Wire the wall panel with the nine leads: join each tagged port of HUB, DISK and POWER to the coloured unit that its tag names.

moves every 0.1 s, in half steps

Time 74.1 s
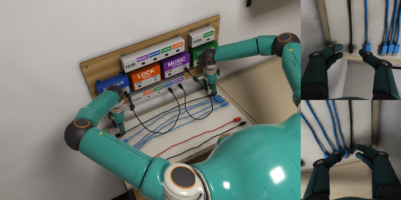C546 R556732484508599509474493596023t500479646i512520647m488519646e617649452 L444733433489599502541506409037t500527646i512474646m488473646e436648364

R504508504t500502500i500498500 L499502498t500497499i500502500m500502500
R507512505501498502500t500503499i500497499 L497504499t500498500i500502500m500501500
R510514506t500499500i500501500m500501500 L497506499t500496500i500504500m500504500
R509514504t500500501i500500501m500500501 L498506501t500496500i500505500m500504500
R504512504t500500501i500500501 L498506501t500495500i500505500m500504500
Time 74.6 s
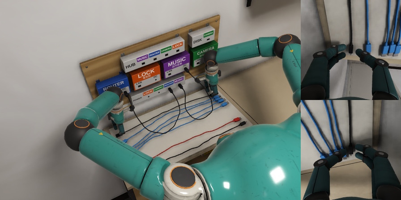C546 R558735486507599509474493596020t500481645i512518646m488518646e618650452 L444734433489599502541506409023t500520645i512480647m488480646e436648364

R502510504 L497506499t500499500i500501500m500501500
R501510502 L497508499t500496499i500503499m500503499
R500510500 L497508499t500499500i500501500m500501500
R501514502 L498510501t500496499i500503499m500503499
R503518501t500499500 L498514501t500501501i500500501m500501501
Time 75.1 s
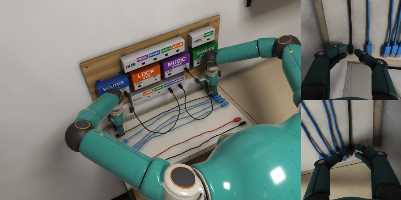C546 R558736486507599509474493596018t500482645i512517647m488518647e618651452 L443737433489599502541506409016t500516645i512484646m488482646e436649364

R504520503 L496518502t500498500i500501500m500501500
R504522503502498499500 L497518504t500502501i500499501m500500501
L499514503
R504522503502500499500t500497502
hold
